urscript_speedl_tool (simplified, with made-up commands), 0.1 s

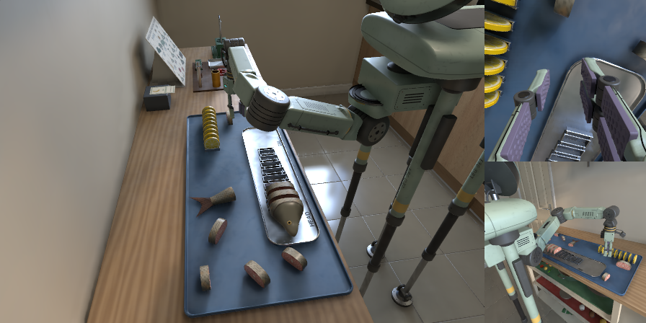R -34 597 1047, 1 100 0, 88 -1 47, 34. Base. Camera 700, -2 63 78, 100 2 0

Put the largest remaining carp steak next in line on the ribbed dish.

speedl(in_tool([0.246, 0.003, 0.001, 0.03, -0.02, 0.77]), a=5)
rq_move(183)
set_base([0.000, 0.000, 0.00])
